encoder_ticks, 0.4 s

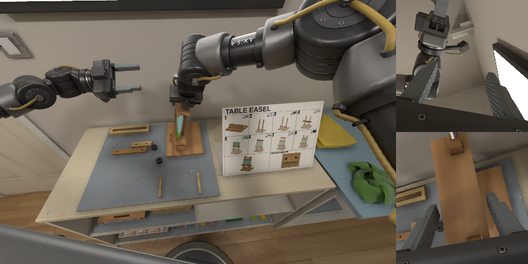R joints 118 -14 -118 78 -46 -1 -3, 616 151 1013, 52 29 -80, 26 -95 -18, 65. L joints 80 73 -81 105 -3 39 56, 557 282 1147, 33 -94 -1, 82 28 50, 65. Torso joints 685. Camera 129 13 1381, 68 11 -73, 15 -99 0
3387,1884,701,2937,1529,2039,2013,65,2959,2881,1131,3241,2010,2495,2686,65,685

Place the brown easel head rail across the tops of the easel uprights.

3455,1934,749,3032,1490,2049,2050,65,3041,2896,1092,3229,1773,2498,2628,39,685
